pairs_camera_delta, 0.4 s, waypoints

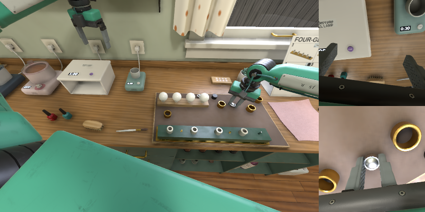R 383 -9 615, -1 61 79, -84 -43 32, 22. L -282 -282 532, 0 61 79, 95 25 -20, 110. Base. Camera 1367, 0 -61 -79

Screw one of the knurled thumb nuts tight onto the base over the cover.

R: position x=-3 y=-16 z=-28 rotation rx=-0.1 ry=-3.8 rz=-5.0 grip=-22 | L: position x=+0 y=+0 z=+0 rotation rx=+0.0 ry=+0.0 rz=+0.0 | base forward=+0 left=+0 turn_left=+0.0
